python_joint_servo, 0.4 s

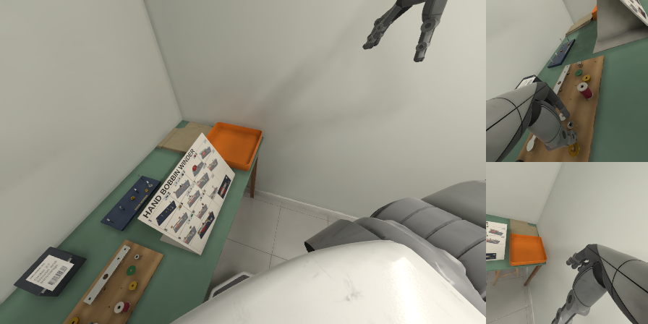R joints -28 92 75 112 101 -98 20, 383 -583 616, 0 0 -100, 100 0 0, 104, tips 9 -10 133, 25 112 135, 7 113 135, -11 113 131. L joints -49 51 -17 133 -7 -38 49, 232 388 43, -1 0 -100, -100 2 1, 16, tips 15 -28 134, 17 -73 135, 7 -47 80, -11 -44 72. Torso joints 840. Base. Camera 120 -36 736, 59 -29 -75, -45 -90 0
right.servo_j([-0.483, 1.598, 1.303, 1.959, 1.760, -1.706, 0.347])
right.gripper.move(0.104)
right.move_thumb(0.009, -0.010, 0.133)
right.move_index(0.025, 0.112, 0.135)
right.move_middle(0.007, 0.113, 0.135)
right.move_ring(-0.011, 0.113, 0.131)
left.servo_j([-0.863, 0.896, -0.304, 2.329, -0.121, -0.658, 0.848])
left.gripper.move(0.016)
left.move_thumb(0.015, -0.028, 0.134)
left.move_index(0.017, -0.073, 0.135)
left.move_middle(0.007, -0.047, 0.080)
left.move_ring(-0.011, -0.044, 0.072)
torso.move(0.840)
base.move(0.000, 0.000, 0.000)

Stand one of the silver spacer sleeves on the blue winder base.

left.servo_j([-0.848, 0.873, -0.317, 2.290, -0.129, -0.636, 0.838])
left.move_index(0.016, -0.074, 0.135)
left.move_ring(-0.011, -0.044, 0.071)
